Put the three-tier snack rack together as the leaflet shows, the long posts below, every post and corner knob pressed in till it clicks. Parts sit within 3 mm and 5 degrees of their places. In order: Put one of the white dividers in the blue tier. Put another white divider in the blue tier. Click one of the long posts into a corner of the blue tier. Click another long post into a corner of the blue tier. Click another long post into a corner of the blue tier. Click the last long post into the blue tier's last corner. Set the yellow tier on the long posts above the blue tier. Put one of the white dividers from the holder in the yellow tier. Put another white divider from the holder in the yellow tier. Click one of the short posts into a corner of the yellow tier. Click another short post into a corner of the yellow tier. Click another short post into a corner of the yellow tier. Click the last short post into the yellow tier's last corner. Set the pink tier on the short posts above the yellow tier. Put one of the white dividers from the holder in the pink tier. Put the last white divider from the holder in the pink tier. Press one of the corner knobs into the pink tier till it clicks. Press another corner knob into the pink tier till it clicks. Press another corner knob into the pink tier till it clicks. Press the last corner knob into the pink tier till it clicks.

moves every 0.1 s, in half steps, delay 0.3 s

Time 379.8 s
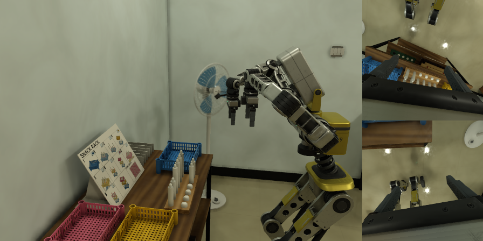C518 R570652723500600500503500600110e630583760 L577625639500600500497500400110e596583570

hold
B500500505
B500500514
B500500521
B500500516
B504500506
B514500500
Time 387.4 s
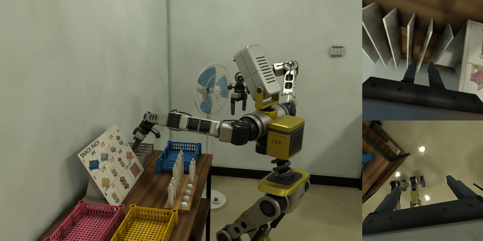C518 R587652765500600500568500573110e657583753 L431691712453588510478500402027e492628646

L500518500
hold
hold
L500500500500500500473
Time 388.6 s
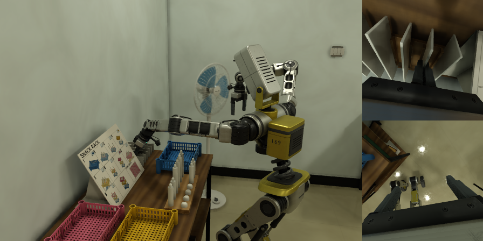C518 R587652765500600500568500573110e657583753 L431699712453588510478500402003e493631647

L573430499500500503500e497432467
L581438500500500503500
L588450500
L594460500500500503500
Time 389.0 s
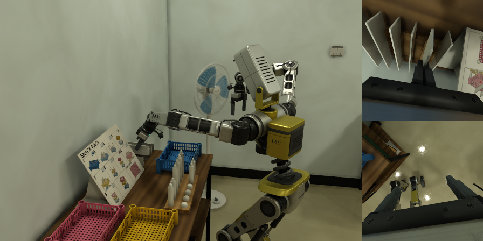C518 R587652765500600500568500573110e657584753 L439684713452587511478500402003e491618641

L599474504
L601484505500498503500
L601496510
L603504511501500502500
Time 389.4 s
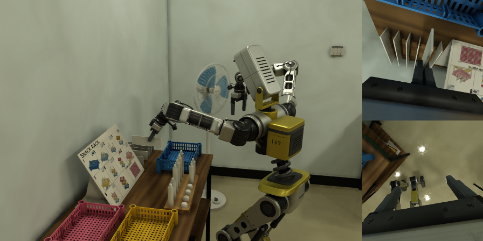C518 R587652765500600500568500573110e657584753 L459674713450586512478500402003e493608637

L599512514500500503500
L599518517500500503500
L599526519e526496556
L589528517501500502500
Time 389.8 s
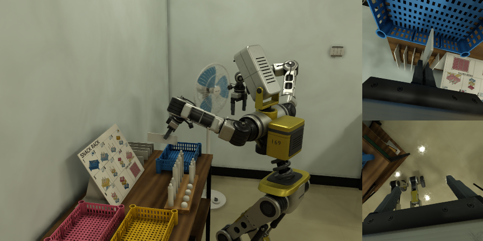C518 R587652765500600500568500573110e657584753 L481673715448584512478501402003e496605642

L553518509
L518506504
hold
hold
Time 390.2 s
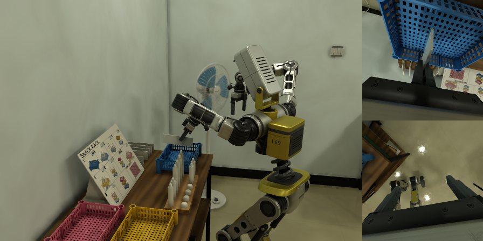C518 R587652765500600500568500573110e657583753 L501679718446583512478500402003e501605653

L502512499498502501500
L503522498
L506522498
L504516499499500498500
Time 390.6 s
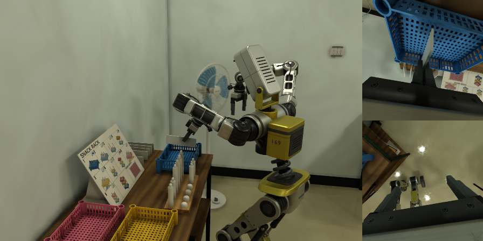C518 R587652765500600500568500573110e657583753 L502679718446583512478500402003e501605653

L500522500498500491500
L496534501498500484500
L496546501497500487500
L497552500
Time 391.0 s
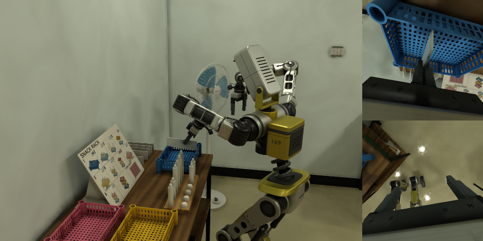C518 R587652765500600500568500573110e657583753 L503684718447584512478499403003e500608654

L500542500
L500528500
L500514500
hold
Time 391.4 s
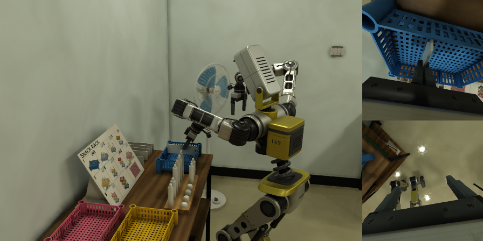C518 R587652765500600500568500573110e657583753 L502694718453588510478499403003e499614655

hold
L500500500500500500524
hold
hold
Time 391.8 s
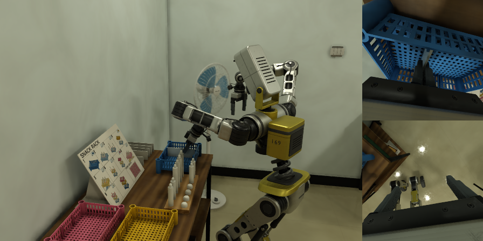C518 R587652765500600500568500573110e657583753 L502697718453588510478500403003e499615655

L500498500
L500480500
L500448500
L480434498
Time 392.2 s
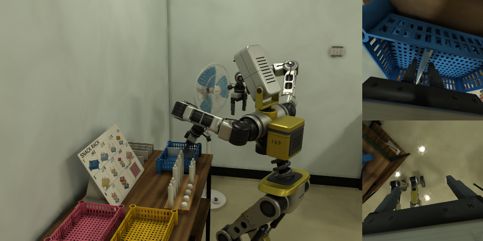C518 R587652765500600500568500573110e657583753 L502697718453588510478500403027e499615655

L444444493
L416462490501500502500
L406476487
L405486485
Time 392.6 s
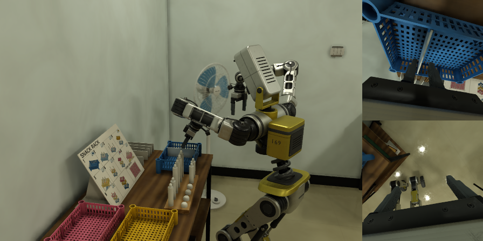C518 R587652765500600500568500573110e657583753 L497685717453588510478500403027e497609650

L405496485e487504470
L404504484500500503500
L405504483
L406506480501500502500
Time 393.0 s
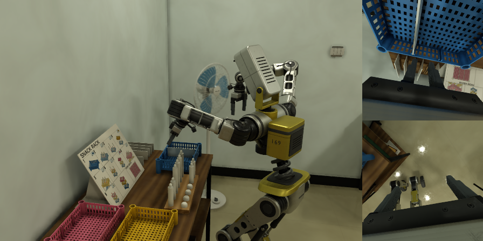C518 R587652765500600500568500573110e657583753 L476681714453587511478500403027e493610641

L406508477
L408512473501500502500
L409514472
L410518469500500503500
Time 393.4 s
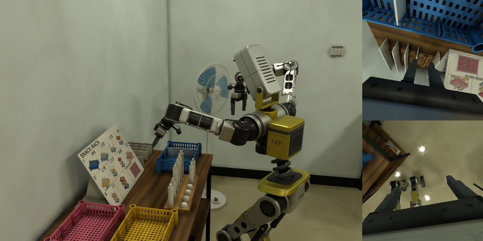C518 R587652765500600500568500573110e657583753 L454683710452587511478500403027e491614636

L411520468501500504500
L432516474
L470508488
hold
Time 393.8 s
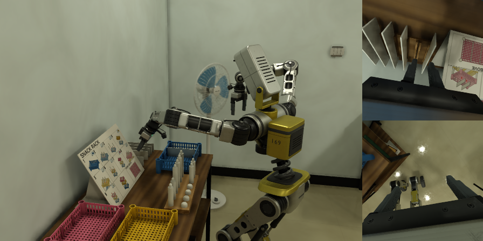C518 R587652765500600500568500573110e657583753 L434687703450586511478500403027e489620633

L501498502
hold
L498512501
L500532503500498500500
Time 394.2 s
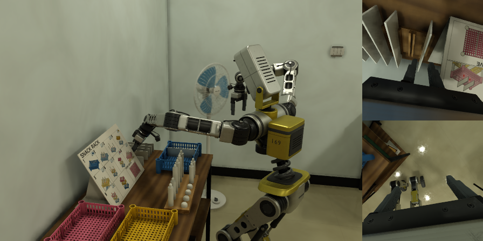C518 R587652765500600500568500573110e657583753 L430688702450586512478500403027e489621633

L501548502
L500552500
L500540500
L500524500
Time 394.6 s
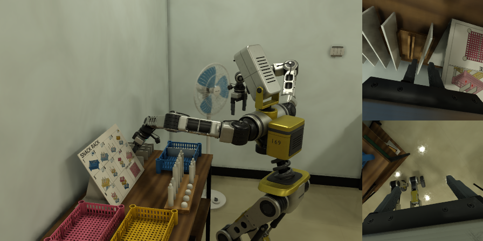C518 R587652765500600500568500573110e657583753 L430694702450586511479500402027e489624635

L500512500
hold
hold
L500500500500500500473
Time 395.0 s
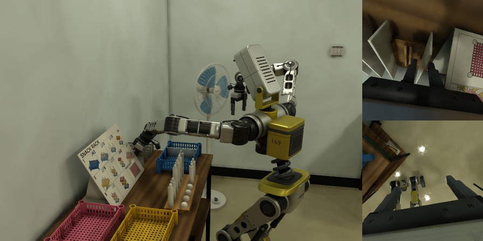C518 R587652765500600500568500573110e657583753 L430700702450586511478500402027e489627636

hold
hold
hold
L500496500
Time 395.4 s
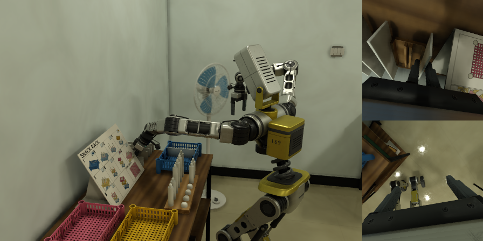C518 R587652765500600500568500573110e657583753 L430700702450586511478500402003e489628636

L500474500
L504450499
L530434497e500450474
L558430496500500503500
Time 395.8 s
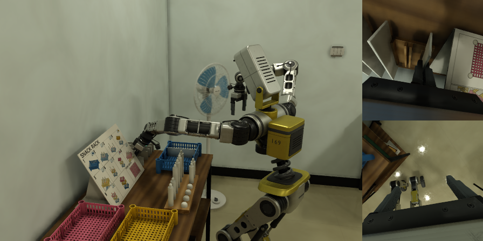C518 R587652765500600500568500573110e657583753 L430698702450586511478500402003e489626636

L571432493
L578440493500500503500
L583450493500500503500
L591460493500498503500
